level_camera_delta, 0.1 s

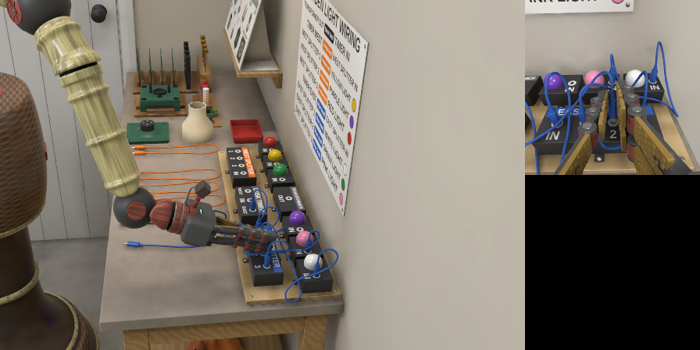R 39 746 997, 93 33 14, 16 -2 -99, 11. Base. Camera 831, 2 51 86, 100 -5 0

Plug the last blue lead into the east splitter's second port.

R494504500500500501496 B500500500
